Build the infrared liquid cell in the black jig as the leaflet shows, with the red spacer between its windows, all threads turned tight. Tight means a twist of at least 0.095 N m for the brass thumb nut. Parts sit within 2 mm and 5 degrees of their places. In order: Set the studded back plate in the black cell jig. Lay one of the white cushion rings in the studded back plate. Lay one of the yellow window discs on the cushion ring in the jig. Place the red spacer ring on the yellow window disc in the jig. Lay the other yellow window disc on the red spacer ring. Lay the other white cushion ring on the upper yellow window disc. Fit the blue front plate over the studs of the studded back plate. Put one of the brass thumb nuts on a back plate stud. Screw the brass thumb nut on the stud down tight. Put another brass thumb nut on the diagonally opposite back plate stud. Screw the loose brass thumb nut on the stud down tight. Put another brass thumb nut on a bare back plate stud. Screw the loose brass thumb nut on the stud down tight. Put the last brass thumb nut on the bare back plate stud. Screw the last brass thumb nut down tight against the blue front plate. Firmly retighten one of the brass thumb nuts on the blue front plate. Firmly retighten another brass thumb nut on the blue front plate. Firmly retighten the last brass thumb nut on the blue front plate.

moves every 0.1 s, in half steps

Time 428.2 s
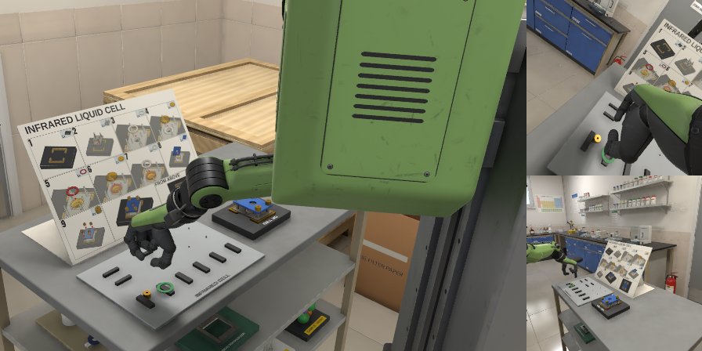C525 R458642456494600495415498553008t517531607i518564608m507543574r490540566e554581459

hold
hold
hold
hold
R500502500
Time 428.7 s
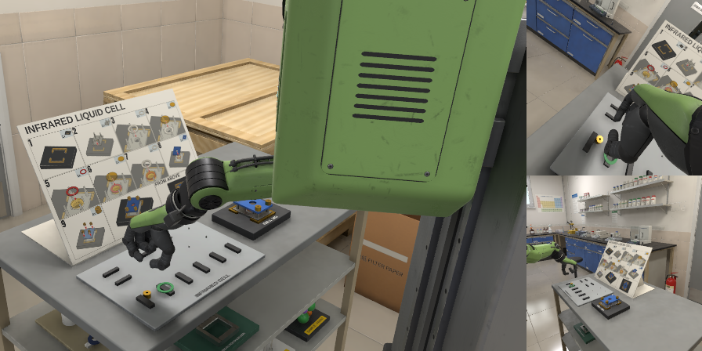C525 R458642455494600495415498553008t517531607i518564608m507543574r490540566e554581458

R500510500e500510500
R500524500e500524500
R500532500e500534500
R500528500e500530502
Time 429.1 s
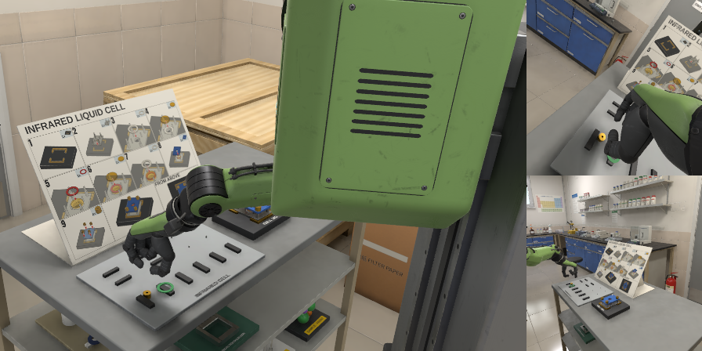C525 R458646455494600495415498553008t517531607i518564608m507543574r490540566e554585458

R500514500e500518502
hold
hold
hold
hold
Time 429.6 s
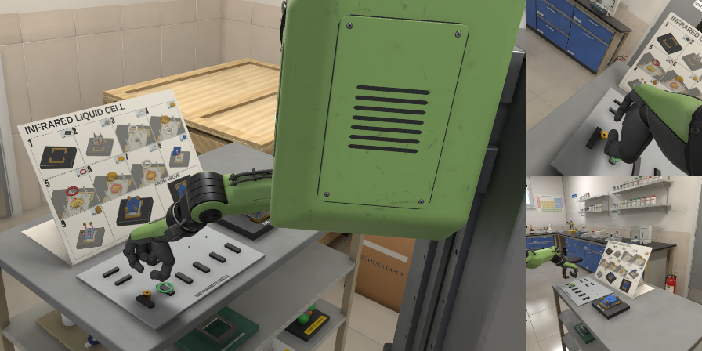C525 R458648455494600495415498553008t517531607i518564608m507543574r490540566e554587458

R500518500t500497500i499503500
R500536500498500498500
R500540500498500498500t500497500
R498536500
